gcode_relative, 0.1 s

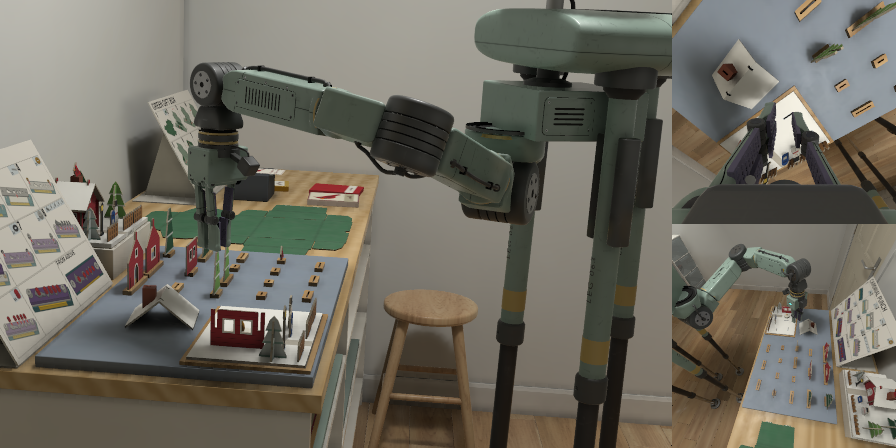R 693 -65 152, 0 0 -100, -86 -51 0, 20. Base. Camera 958 1400 516, -30 -93 -22, -96 29 5

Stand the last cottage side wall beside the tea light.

G91 G1 X0.5 Y-19.4 Z-1.4 A-0.1 B0.0 C-4.3 S20.0
